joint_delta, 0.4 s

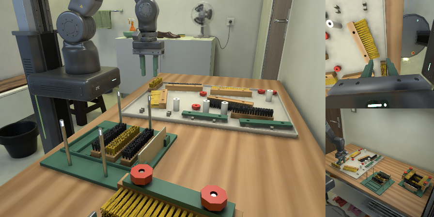R joints -11 30 121 -1 28 101, 370 -5 97, 0 -1 -100, -100 -1 0, 37. Torso joints 434. Base. Camera 693 -799 301, -30 88 -38, 95 32 -1

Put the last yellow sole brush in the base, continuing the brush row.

R342536500514466633500
